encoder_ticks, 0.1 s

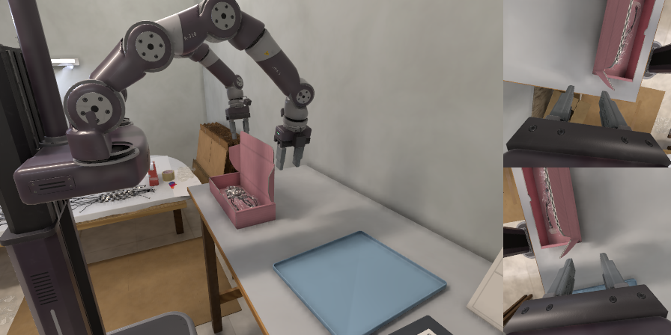R joints 0 47 10 79 20 46 75, 545 -136 213, -1 24 -97, 100 1 0, 48. L joints 16 49 14 67 16 55 64, 548 277 213, -1 -24 -97, -100 -1 1, 48. Torso joints 772. Base. Camera 123 -860 503, 36 87 -34, 92 -39 -3
2052,2587,2159,2941,2273,2577,2905,48,2234,2610,2203,2813,2235,2675,2777,48,772,0,0,2048

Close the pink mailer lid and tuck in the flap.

2051,2585,2166,2950,2278,2562,2902,48,2234,2612,2209,2816,2236,2666,2770,48,772,0,0,2048
